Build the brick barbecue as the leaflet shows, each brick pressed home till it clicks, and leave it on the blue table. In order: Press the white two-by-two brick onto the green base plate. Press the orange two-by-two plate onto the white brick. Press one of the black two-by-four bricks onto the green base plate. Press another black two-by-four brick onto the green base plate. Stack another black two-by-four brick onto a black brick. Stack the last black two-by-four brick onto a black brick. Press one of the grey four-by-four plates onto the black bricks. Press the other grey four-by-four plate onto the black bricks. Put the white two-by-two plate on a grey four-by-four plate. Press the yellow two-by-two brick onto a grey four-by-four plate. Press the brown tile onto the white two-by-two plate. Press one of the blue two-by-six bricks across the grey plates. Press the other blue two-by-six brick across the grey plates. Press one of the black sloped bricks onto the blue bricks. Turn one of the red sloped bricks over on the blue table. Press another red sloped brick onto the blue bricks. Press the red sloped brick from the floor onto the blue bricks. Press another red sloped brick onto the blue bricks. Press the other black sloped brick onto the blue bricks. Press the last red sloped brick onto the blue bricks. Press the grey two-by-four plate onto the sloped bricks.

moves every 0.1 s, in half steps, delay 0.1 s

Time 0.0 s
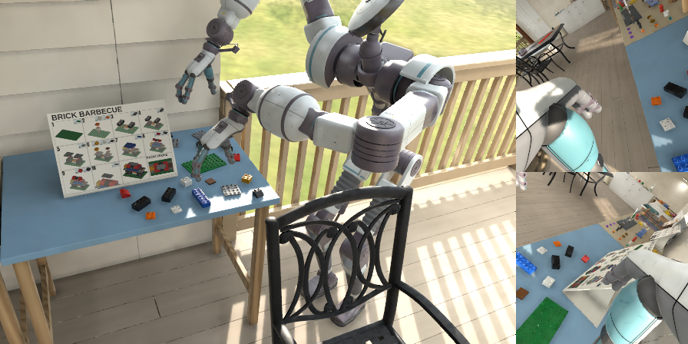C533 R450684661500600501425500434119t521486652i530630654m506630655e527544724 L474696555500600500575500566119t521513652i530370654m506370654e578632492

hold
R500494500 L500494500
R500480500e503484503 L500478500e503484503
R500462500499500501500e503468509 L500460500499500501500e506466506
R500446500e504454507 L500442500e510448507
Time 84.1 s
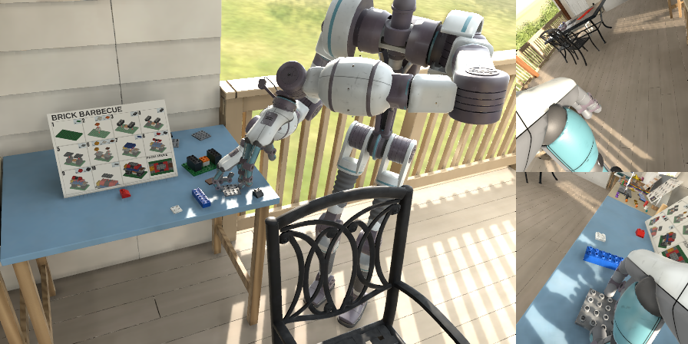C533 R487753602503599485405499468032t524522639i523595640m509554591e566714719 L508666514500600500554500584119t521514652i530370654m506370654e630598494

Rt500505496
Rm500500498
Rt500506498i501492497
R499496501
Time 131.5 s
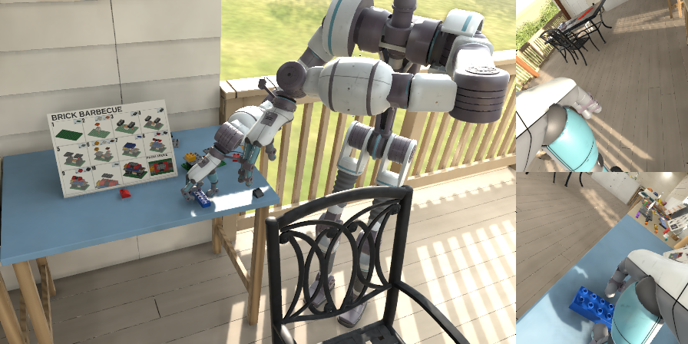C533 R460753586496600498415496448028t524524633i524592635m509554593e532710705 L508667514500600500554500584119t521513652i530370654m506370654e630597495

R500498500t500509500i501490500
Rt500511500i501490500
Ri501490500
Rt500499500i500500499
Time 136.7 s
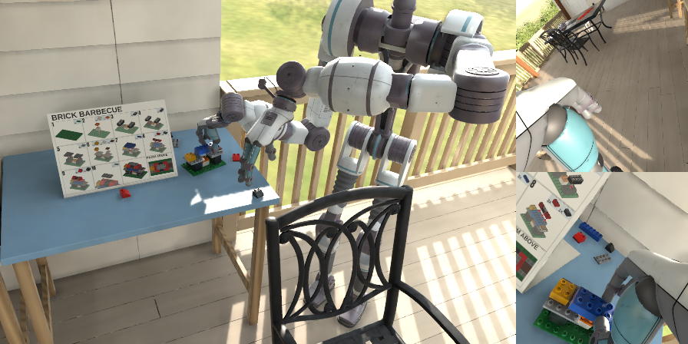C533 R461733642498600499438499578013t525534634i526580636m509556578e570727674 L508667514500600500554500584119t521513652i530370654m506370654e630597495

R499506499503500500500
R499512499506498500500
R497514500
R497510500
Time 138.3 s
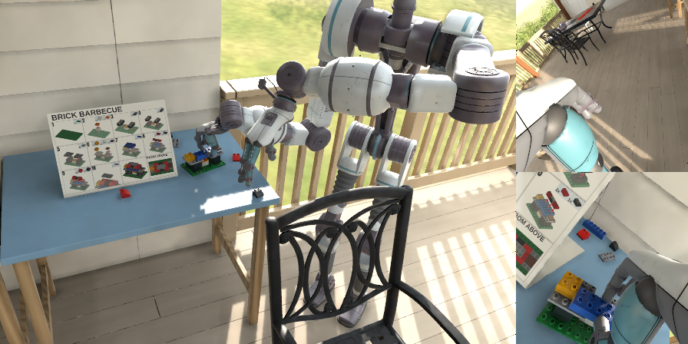C533 R460739641497600502437497578014t525534634i526580636m509556578e571727674 L508667514500600500554500584119t521514652i530370654m506370654e630597495

hold
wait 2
R500506500499500499500
R500516500
R500526500
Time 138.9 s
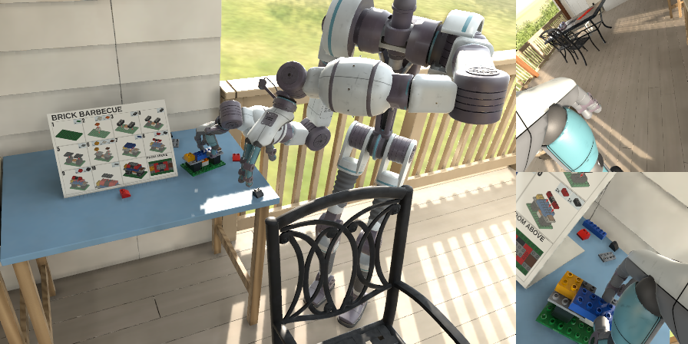C533 R460739641498600502437497577014t525534633i526580636m509556578e570727675 L508667514500600500554500584119t521513652i530370654m506370654e630598495

R501532501
R500536500
R499532501
R499522501
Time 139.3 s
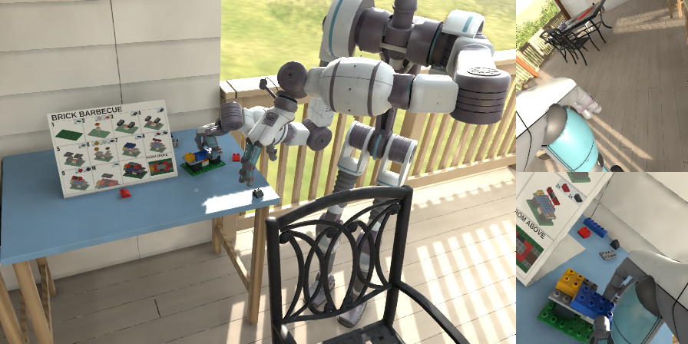C533 R460741641497600501437497578014t525534632i526580635m509556578e572727675 L508667514500600500554500584119t521513652i530370654m506370654e630598495

R499506501
R499494501
R499492501
hold
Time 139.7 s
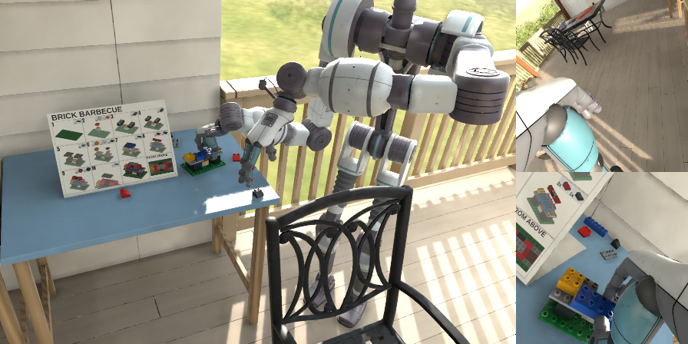C533 R460741641498600501437498577014t525534633i526580635m509556578e571727674 L508667514500600500554500584119t521513652i530370654m506370654e630598494

hold
hold
hold
hold
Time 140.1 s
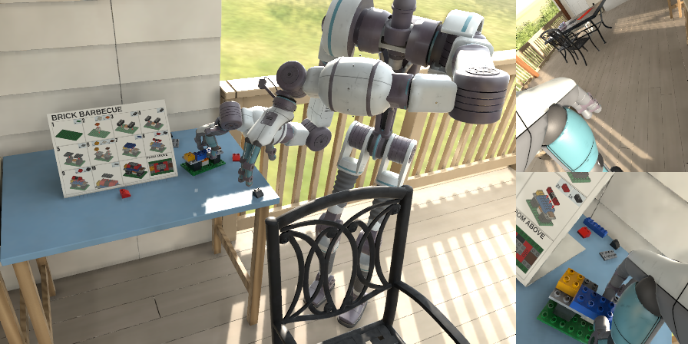C533 R460740641498600501437498578013t525534633i526580636m509556578e571727674 L508666514500600500554500584119t521513652i530370654m506370654e630597495

R500502500
R500504500
R500512500
R500520500
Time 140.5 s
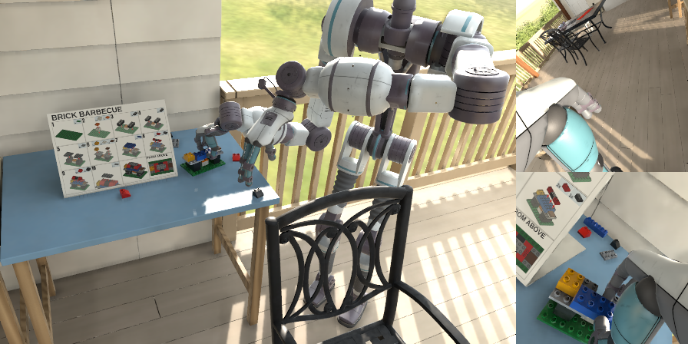C533 R460741641498600501437498578013t525534633i526580636m509556578e571727674 L508666514500600500554500584119t521513652i530370654m506370654e630597495

R501528501e505500509
R501532501
R501532501
R500528500
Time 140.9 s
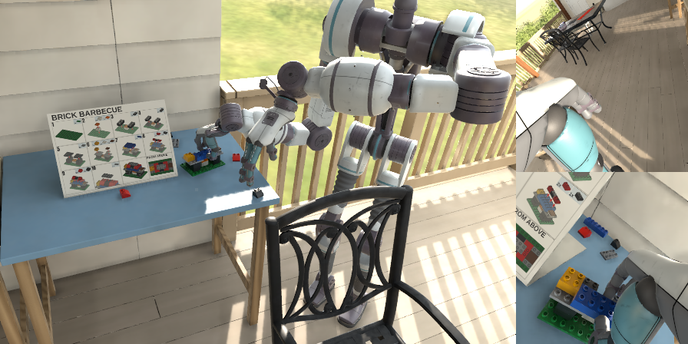C533 R460742641497600501437497578013t525534632i526581635m509556578e571727675 L509667514500600500554500584119t521513652i530370654m506370654e630598495

R499514501
R499498501
R500496503
hold
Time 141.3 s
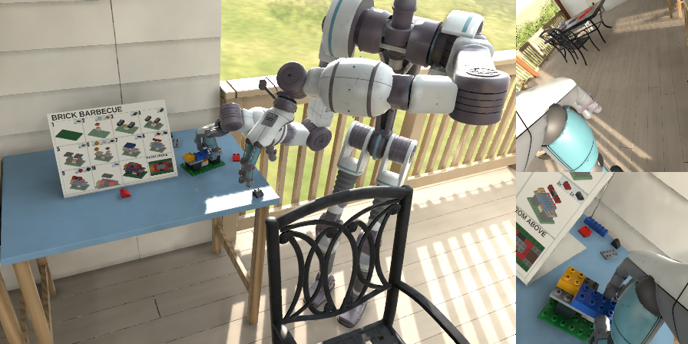C533 R460741641498600501437498578013t525534632i526581636m509556578e571727675 L508667514500600500554500584119t521514652i530370654m506370654e630598494

hold
hold
hold
hold
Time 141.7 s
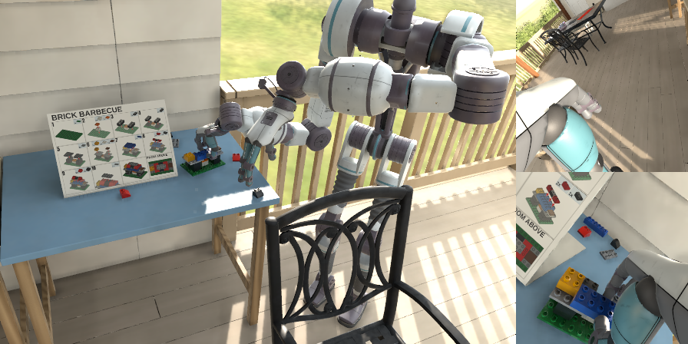C533 R460741641498600501437498578013t525534633i526581636m509556578e571727675 L508666514500600500554500584119t521513652i530370654m506370654e630598494

R499498499t500506498i501492497
Rt501500500i500499500
Rt500499500i500501500
hold
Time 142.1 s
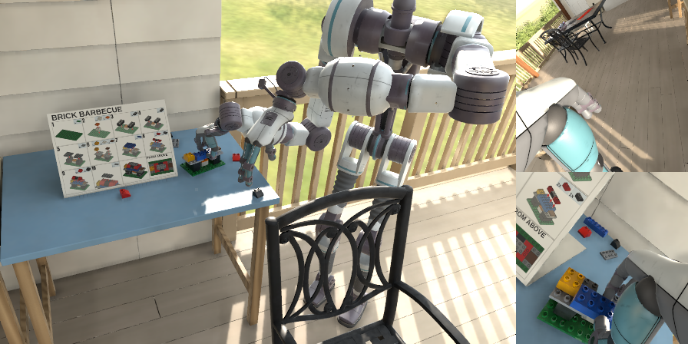C533 R460741641498600501437498578014t525534633i526581636m509556578e571727675 L508666514500600500554500584119t521514652i530370654m506370654e630598494

R501498501t500499499i500500499
R501490501t500498499i500501499
R500466500t500495500i500505499m500500501
R497442500501498499500t499492500i499510499m500499506
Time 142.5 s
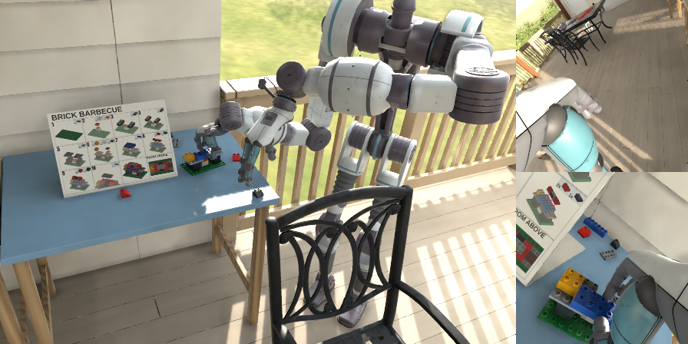C533 R460740641498600501437498578017t525532633i525583636m509556578e571727675 L508666514500600500554500584119t521513652i530370654m506370654e630598494

R484432510501492499500t498490506i498511502m500500507e455494510
R467438523504482499500t496490511i498507506m500500507
R441462540506470497500t496490515i498506511m500500507
R421484554506458497500t498491514i497510516m500499506
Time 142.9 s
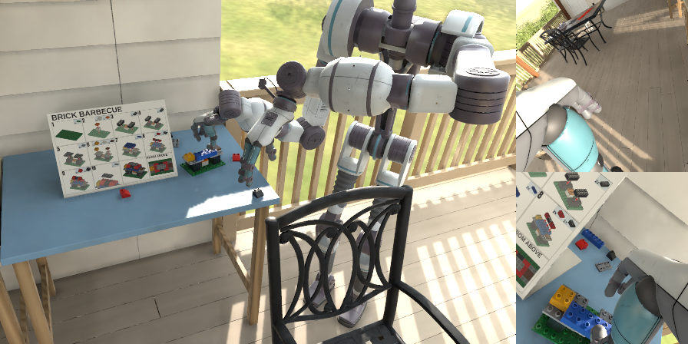C533 R457728643498600503432497574034t523521639i524595638m509556586e563726677 L508666514500600500554500584119t521513652i530370654m506370654e630597495

R411498561507452499500t502489509i499508511m500499505e452474591
R413500562507452499500t502490504i499510506e454470597
R413504562507452499500t502491501i500510501e457466594
R413508562507450499500t500491500i500512500e462462590
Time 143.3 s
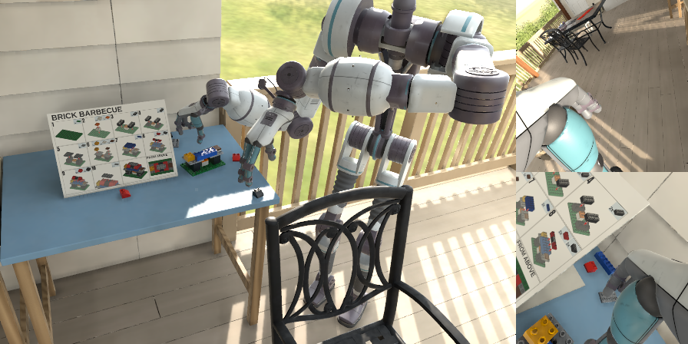C533 R440726654499600508413496549053t523507653i521606654m509554592e552721693 L508667514500600500554500584119t521513652i530370654m506370654e630598494

R411512561506450500500t500489500i501511500e466458588
R411514561506452500500t498489500i500509500
R413518562506452500500i500505500
R413522562506450500500t499498500i500502500
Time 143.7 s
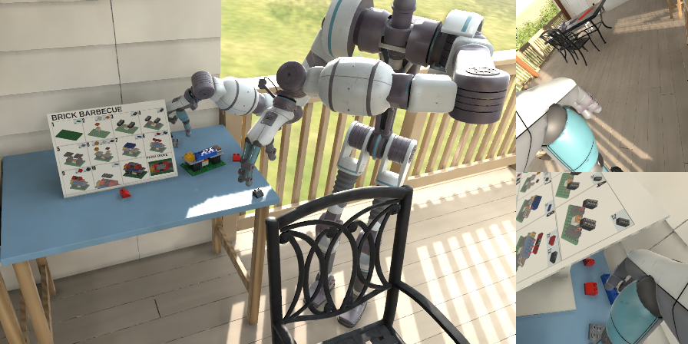C533 R422728667498599513402496517074t522493653i522622654m509554593e543713710 L508666514500600500554500584119t521514652i530370654m506370654e630597495

R413526562506450500500
R414528561506452500500
R417532561506452500500
R418532559506452500500
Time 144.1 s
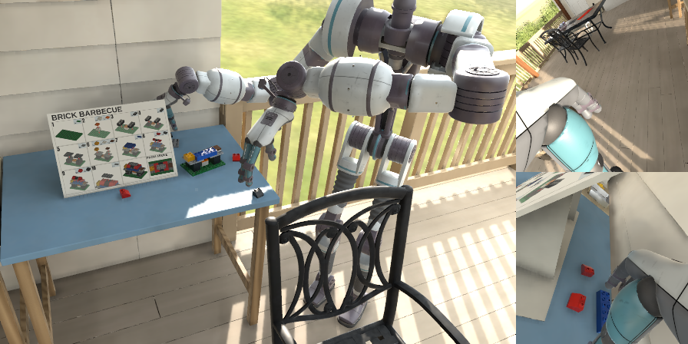C533 R404733679495598518402498482077t521491653i521624654m509554593e533701724 L508667514500600500554500584119t521513652i530370654m506370654e630597495

R428528552504458501500
R443522541501468501500
R468514525501482501500
hold
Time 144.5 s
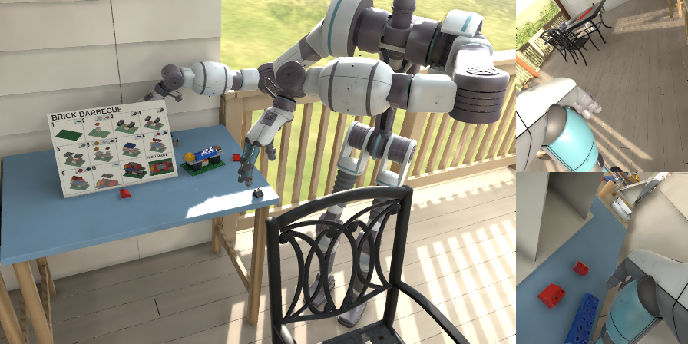C533 R390738689491598519411500455077t521491653i521624654m509554593e523690732 L508667514500600500554500584119t521513652i530370654m506370654e630597495

hold
hold
hold
hold
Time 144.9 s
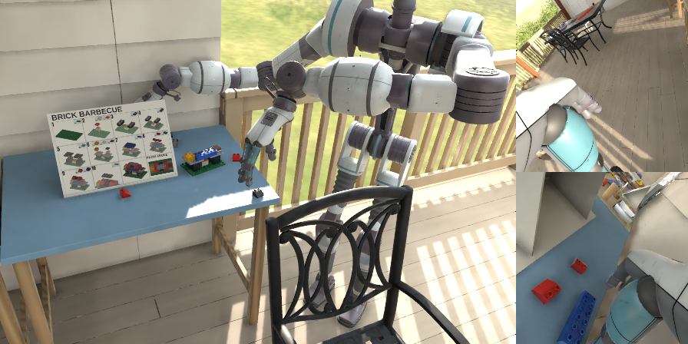C533 R388739691489598519412500452077t521491653i521624654m509554593e522689732 L508667514500600500554500584119t521513652i530370654m506370654e630598495

R500504500
hold
hold
hold
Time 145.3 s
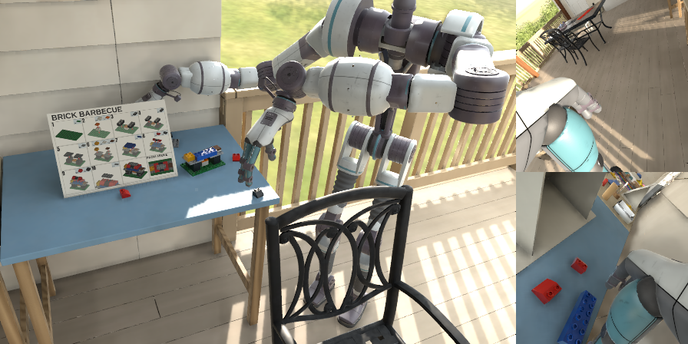C533 R388739691489598519412500452077t521491653i521624654m509554593e522689732 L508667514500600500554500584119t521513652i530370654m506370654e630598495

R501516501
R501532501
R501542501499500499500
R500538500
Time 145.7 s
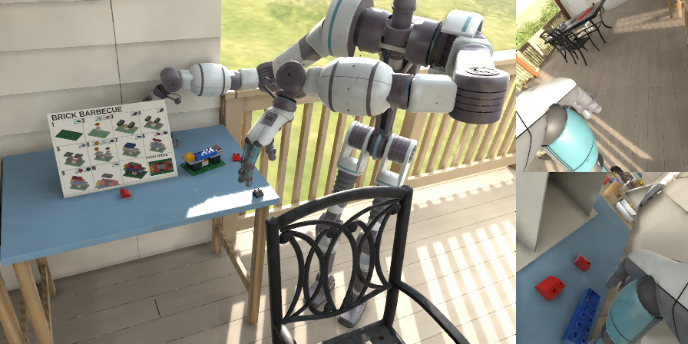C533 R388743691490598519412500452077t521491653i521624654m509554593e522689732 L508667514500600500554500584119t521514652i530370654m506370654e630598495

R500534500
R501526501
R500514500
hold
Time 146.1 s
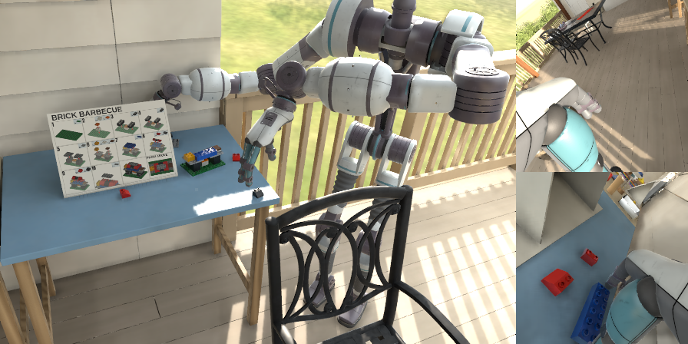C533 R389749691490598519412500452077t521491653i521624654m509554593e523691730 L508667514500600500554500584119t521513652i530370654m506370654e630598495

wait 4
R500498500
hold
hold
hold
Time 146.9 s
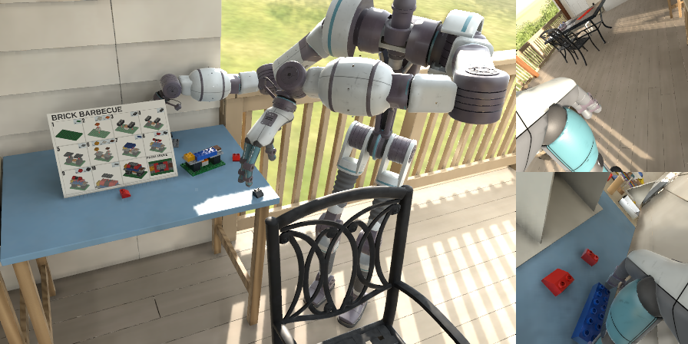C533 R388749691490598519412500452077t521491653i521624654m509554593e523691730 L508667514500600500554500584119t521513652i530370654m506370654e630598495

Rt500501500i500497500
Rt500504500i500494500
Rt500507500i500491500
Rt500509500i500495500
Rt500509500i500495500
Rt500501500i500496500
